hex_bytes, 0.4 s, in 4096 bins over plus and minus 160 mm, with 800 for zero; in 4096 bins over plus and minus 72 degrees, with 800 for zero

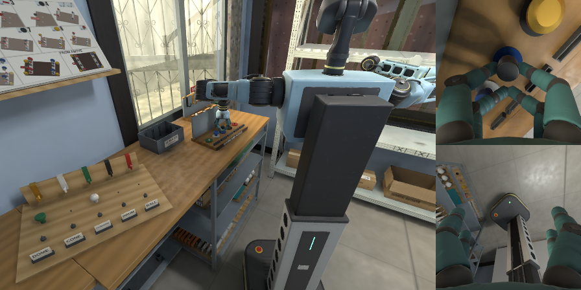R 701 405 1033, 0 100 0, 71 0 -71, 112, tips 19 -66 131, 19 66 131, -19 66 131, -19 -66 131. L 33 617 1215, 0 100 0, 100 0 -10, 21, tips 19 18 130, 19 -19 131, -19 -6 126, -19 6 127. Base. Camera 676, 0 52 86, 100 0 0

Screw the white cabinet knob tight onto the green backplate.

8008008008008008000008008008008008008008008008008008008008557488037FB802D90F208018108098008187F3800800800800800800800800800
